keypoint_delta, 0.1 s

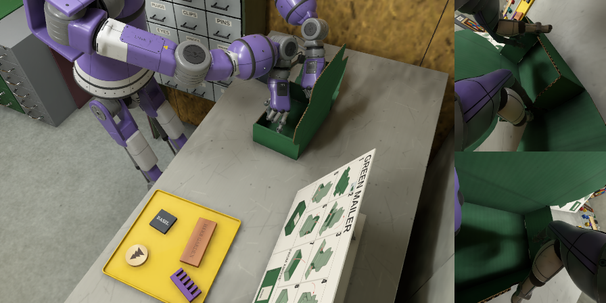R 102 860 838, -32 94 8, 22 15 -96, 74, tips 15 -14 122, 19 106 124, 7 43 74, -10 40 66. L 250 873 934, 32 95 -8, 39 -5 92, 0, tips 6 -38 123, 18 -47 123, 7 -45 63, -10 -43 56. Base. Camera 914, -4 77 63, 100 5 0

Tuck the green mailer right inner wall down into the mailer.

R498498487495498495491497504t499506502i496506497m500500500r500500501 L499516501499500508495501500t514462480i506527483m500500500r500500500 B500500500
